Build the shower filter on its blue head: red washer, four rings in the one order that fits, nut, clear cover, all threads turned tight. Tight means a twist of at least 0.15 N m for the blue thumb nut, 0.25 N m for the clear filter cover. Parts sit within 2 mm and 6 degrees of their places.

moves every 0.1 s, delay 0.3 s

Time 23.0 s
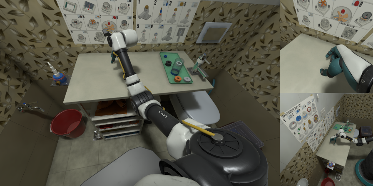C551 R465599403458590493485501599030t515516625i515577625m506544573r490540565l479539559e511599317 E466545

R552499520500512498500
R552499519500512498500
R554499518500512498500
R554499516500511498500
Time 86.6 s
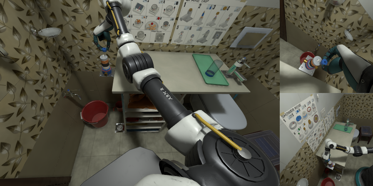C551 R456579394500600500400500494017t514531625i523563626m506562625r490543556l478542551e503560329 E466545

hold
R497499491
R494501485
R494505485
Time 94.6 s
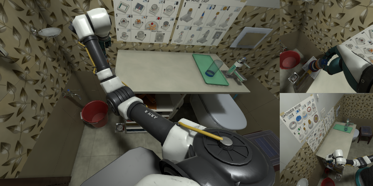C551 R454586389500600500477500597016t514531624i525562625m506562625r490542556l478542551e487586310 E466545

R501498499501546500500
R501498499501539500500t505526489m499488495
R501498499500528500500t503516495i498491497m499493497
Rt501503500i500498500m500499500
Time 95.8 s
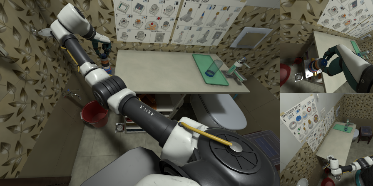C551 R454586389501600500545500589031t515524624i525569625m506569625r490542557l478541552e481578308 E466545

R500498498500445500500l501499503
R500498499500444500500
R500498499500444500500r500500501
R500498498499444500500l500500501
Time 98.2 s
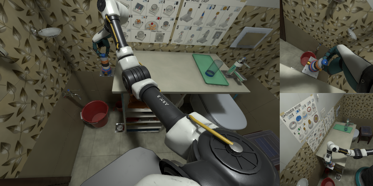C551 R454586389500600500401500511017t515531624i524562625m506563625r490540559l479540553e502578324 E466545

R501499499501551499500
R501498499501551499500
R501499499500551499500r500502499
R501499499500551499500
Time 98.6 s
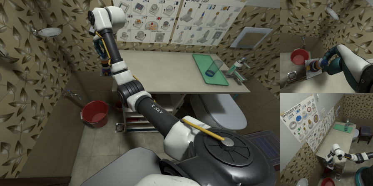C551 R454586389499600500430500572017t515531624i524562625m507563625r490541557l478541551e494586315 E466545

R501498499500551499500
R501498499501550499500
R502499499501550499500
R502498499501549499500
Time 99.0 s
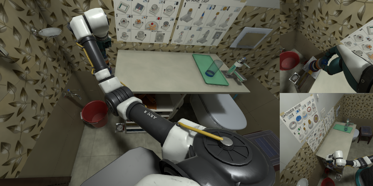C551 R454586389500600499486501599017t515531624i524562625m507563625r490543556l478541551e487585309 E466545

R502498499500543500500
R502498499500535500500t503522492i498489496m499489496
R503498498500521500500t501510497i499495498m499495498
R503498498500506500500t500499500i500501500m500501500
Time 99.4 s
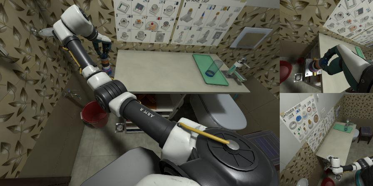C551 R454586389500600500552500585017t515531624i524562625m507563625r490543556l478541551e481574309 E466545

R502499498500491500500t500498500i500503500m500503500
R502499498500481500500t500496500i500505500m501505500
R501499498499469500500t499496500i500507500m500506500r500498504l500500502
R500498499499458500500t499496500r500499503l500499503
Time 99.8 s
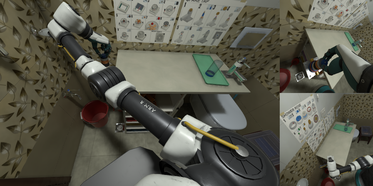C551 R454586389501600500576499565019t515529624i524562625m507563625r490543556l478541551e479563311 E466545

R500498499500451500500m499502500r500498507l501498506
R500498498500447500500t500499500r500500504
R500498498500445500500r500500504l500500503
R500498499500445500500r500500502l500500502
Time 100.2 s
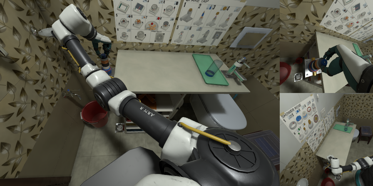C551 R454586389500600499545500589030t515524624i524569625m507569625r490542558l478541553e481576308 E466545

R500498499500444500500r500500502l500500502
R500498498500444500500
R500498498500444500500r500499501
R500498498500444500500r500499501
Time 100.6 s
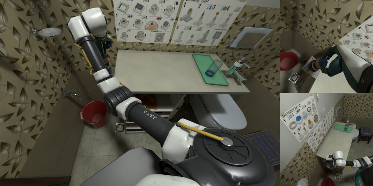C551 R454586389501600500463500593032t515523624i524570625m506570625r490541564l478539558e491586312 E466545

R500497499499446501500t500505500i500495500m500495500r500499501
R500498498499449501500
R500498498499454500500m500495500r500500501
R500498498499462500500t500504500i500495500m500495500
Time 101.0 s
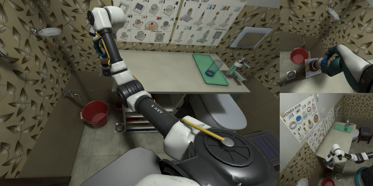C551 R454586389501600501408501540032t515523624i524570625m506570625r490541565l478539559e500580322 E466545

R500497498499470500500t500504500i500495500m500495500
R501498498500479500500m500499500
R501498498500489500500t500508498i499496499m500496498r500500499
Rt501518494i498491497m499491496r500500497l501500498
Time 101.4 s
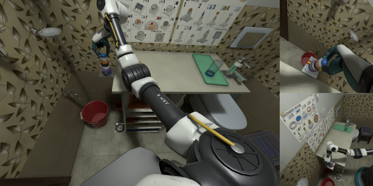C551 R454586389501600500402501481021t515528624i524564626m506564626r490540566l478539559e502563328 E466545

Rt502523492i497488496m499489495
Rt501518494i498490496m500491496r500500497l501500497
R500498497501501500500t502518494i498488496m500490496r500500497
R500498497501507500500r500500497l500500498
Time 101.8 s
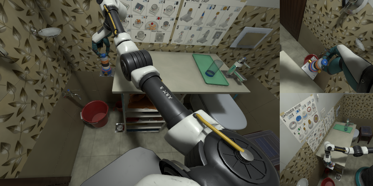C551 R454586389501600500406501467017t515531624i524564626m506563625r490540564l479539558e501556329 E466545

R501497497501515501500r500500497l500500498
R501498498500525501500
R501498498500533500500t502519494r500500497l500501498
R500498498500539500500t503521492i498487496m500488495l500501498
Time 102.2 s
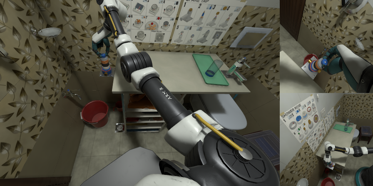C551 R454586389501600500404501473017t515531624i524563625m506562625r490540561l479539555e502564328 E466545

R500498498500545500500t503522492r500501498l500501498
R500498498500549500500t503525490i498485495m499486494l500501498
R500498498500550500500t503526490r499501499
R500498498500551500500r499501499l500501499
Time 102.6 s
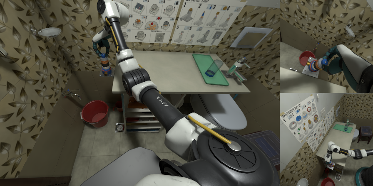C551 R454586389500600500401500513017t515531624i524563625m506562625r490540558l479540553e502577325 E466545

R500498499500550500500t504526490m500486494
R500498499500551499500
R500498499500551499500t503523492i497486496m500488495r500501499
R500498499500551499500t502520493i497488496m500490496
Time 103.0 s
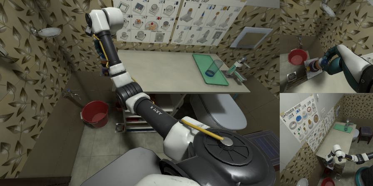C551 R454586389499600500439500579016t515531624i525563625m505562625r490541557l478541551e492587313 E466545

R501498499500551499500t503523492i497487495m500489495r500501499
R501498499500550499500t502519494i497489496m500491496
R501498499501550499500t502520493i497488496m500490496
R501498498501546500500t502522492
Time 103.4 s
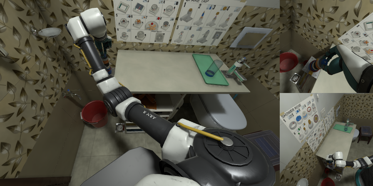C551 R454586389499600500505500600016t515531624i525563626m506562625r490542556l478542551e484582308 E466545

R501498498501539500500t503525490i497487495m500489495
R501498499500526500500t501514496i499492498m500494498
Rt500501500i500499500m500499500
R501498498500497500500t500498500i501502500m499502500
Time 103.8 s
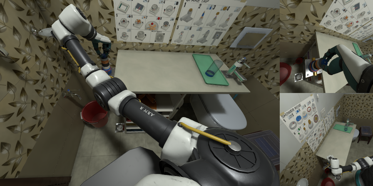C551 R454586389500600500560500580017t515530624i524563625m506561625r490543556l478542551e480572309 E466545

R501498498500485500500t500496500i500504500m499504500
R500499498500473500500t500495500i500507500m500508500r500499502l500499501
R500499498500462500500t500495500r500499504l500498504
R500499498500454500500t500497500l501497504
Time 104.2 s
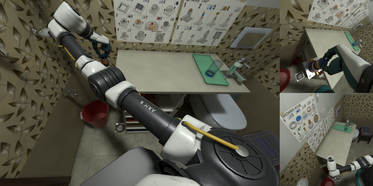C551 R454586389500600500573500568021t515528625i524564626m506563625r490543556l478542551e480567310 E466545

R500498499500449500500t500499500i499501500r500499506l501499505
R500498499500446500500t500501500
R500498499501445500500r500499505l500500503
R500498499501445500500r500500502
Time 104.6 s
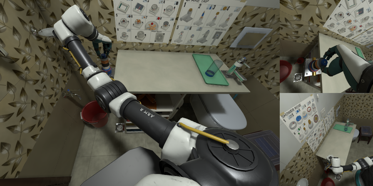C551 R454586389500600500527500596032t515523624i524570626m506570626r490541560l478539555e483582308 E466545

R500498498500445500500r500500502l500500502
R500498498500444500500
R500497498500444500500
R500498498499444500500t500505500i500494500m500494500
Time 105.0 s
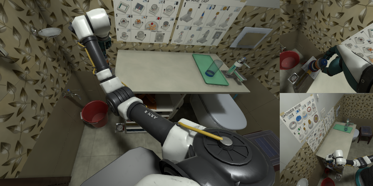C551 R454586389500600501453500588032t515524625i523570626m506570626r490540565l478539558e492587313 E466545

R500498498499447500500
R500498499499451500500t500505500i500494500m500494500
R500497498500459500500t500505500i500494500m500494500
R500497498500467500500t500504500i500498500m500499500
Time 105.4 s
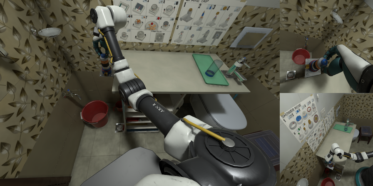C551 R454586389501600501408500539030t515525625i523569626m506569626r490541566l478539559e500582321 E466545

R501498498500475500500t500501499i500497499m500498499
R501498498500485500500t501512496i499492497m500494497r500500499l501500499
R501498497t502522492i498487496m500488495r500500497l501500497
Rt502527489i498484494m499486493
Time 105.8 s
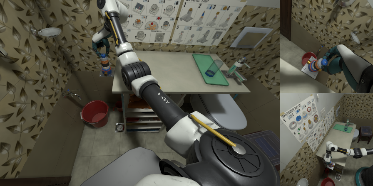C551 R454586389501600501402501481020t515529625i524564626m506563626r490541566l478539559e502565327 E466545

Rt501518494i498489497m499491496r500500497
Rt502521493i498488496m499489495r500500497l501501498
R500497498500505500500t502517494i498490496m500491496l501501498
R500497498500512500500r500500497l500500498
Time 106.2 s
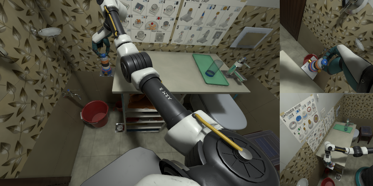C551 R454586389500600501405500468016t515531624i524563625m506562625r490540563l479539557e502559328 E466545

R501497498500522501500l500500498
R501497498500530501500i498489497r500501497l500500498
R500497498500536500500l500501498
R500497498500542500500t502518494m500490496r500501498l500501498
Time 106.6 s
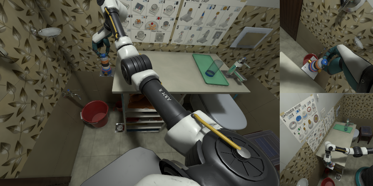C551 R454586389500600500402500478017t515531624i524563625m505562625r490540560l479540554e502567327 E466545

R500498498500547500500i497488496r500501498
R500498498500549500500t502521492i497487495m500489495l500501499
R500498498500550500500t502524491i497485495m500487494r499501499
R500498498500551499500t503525490r499501499
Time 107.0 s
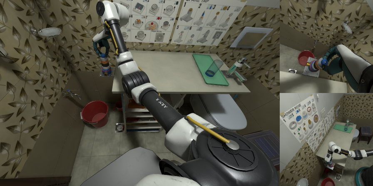C551 R454586389500600500405500531017t515531624i525563626m505562625r490541557l478541552e500582321 E466545

R500497499500551499500
R500498499500551499500
R501498499500551500500
R501498499500550499500t502521492i498487495m500489495
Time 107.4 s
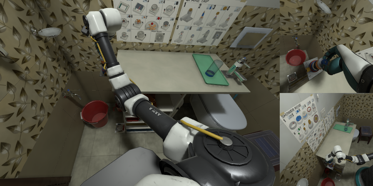C551 R454586389499600500448500585016t515532624i524563626m506562625r490542556l478542551e491587312 E466545

R501498499500551499500t501519494i498488496m500490496
R501498499500549499500t501517494i498489496m500491496
R501497498500548500500t502522492i497487496m500490496
R501497498500542500500t502525490i497486495m500489495
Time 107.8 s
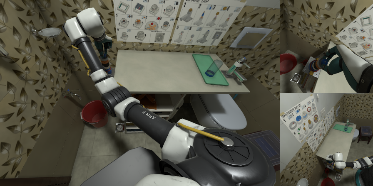C551 R454586389499600500507500600016t516531624i524563626m506562625r490543556l478542551e484583308 E466545

R501497499501532500500t502520493i498489496m500491496
R501497499501517500500t500507498i499496499m500497499
R501497498500503500500t500499500i500501500m500501500
R501498498500489500500t500497500i500504500m500503500
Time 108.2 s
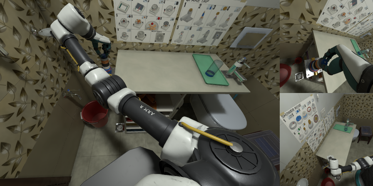C551 R454586389500600500570500571017t515531624i524563625m506562625r490543556l478542551e480565310 E466545

R501498498500478500500t500496500i500505500m500505500
R500498498500466501500t500495500i500506500m500507500r500500503l501498502
R500498499500458500500r500499504l500499503
R500499499500451500500t500498500r500498507l501498506
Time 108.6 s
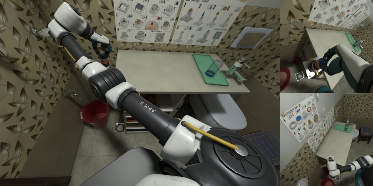C551 R454586389500600500573500569021t516528624i524564625m507563625r490543556l478542551e480566310 E466545

R500499498500447500500i499500500r500499504l500500504
R500498498501445500500r500500504l500499502
R500498499501444500500r500500502l500500502
R500498499500445500500r500500502
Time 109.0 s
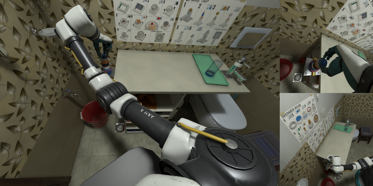C551 R454586389500600499517501599032t516523624i524570625m507570625r490541561l478540555e484583308 E466545

R500498498500445500500r500500502
R500498498500444500500l501500501
R500498498500444500500t500501500i500498500m500498500r500499502l501499502
R500498499499446500500t500504500i500495500m500495500
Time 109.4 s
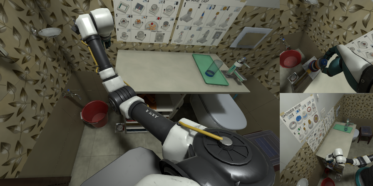C551 R454586389500600500443500582032t515523624i523570625m507570625r490541564l478540558e494586315 E466545

R500498498499449501500
R500497498499455501500t499504500i500495500m500495500
R500498498500464501500t499503500i500499500m500495500
R500498498500471500500t500503501m499500500
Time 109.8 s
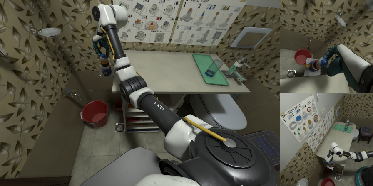C551 R454586389501600501404501529029t516524624i523568625m507568625r490540566l479539560e501580323 E466545

R501498497500481500500t500503501m500501500
Rt500506498i500495498m500496498r500500499l500501499
R501498498500498500500t501516494i499490497m500490496r500500497l500500498
R500499498t502518493i499489497m499488496l501500497
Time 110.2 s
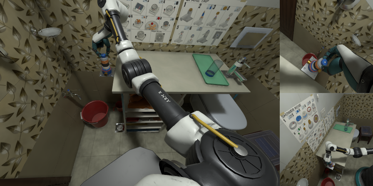C551 R454586389500600500403500475022t515528624i524565626m506564626r490540566l479539560e502563328 E466545

Rr500500497l501500497
R500498498501503500500r500500497
R500498498501510499500r500500497l501501497
R501498498500518499500t501518494m500490496r500500497
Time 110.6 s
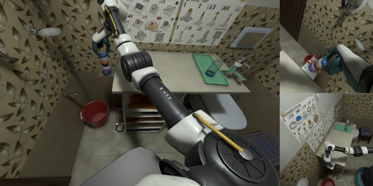C551 R454586389500600500405500467018t516531624i524563625m506563625r490540564l479539558e502558329 E466545

R501498498500527500500t501521493i498490497m500489495r500500497l500500498
R501498498500534500500t501517494i498492497m500490496r500501497l500500498
R500498498500541500500t501520493i498490497m500489495l500500498
R500498499500546500500t502522492i498489496m500487494r500501498l500501498
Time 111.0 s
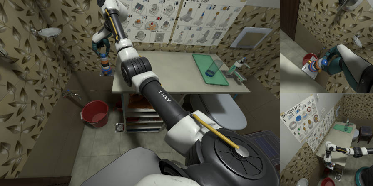C551 R454586389500600500401500484017t516530624i524562625m506563625r490540560l479540554e502569327 E466545

R500498499500550500500t502520493i498490497m500489495r500501498
R501498499500551499500t502522492i498489497m499488495l500501499
R501498499500551499500t502525491i498487496m499486494r500501499l500501499
R501498499500550499500r499501499
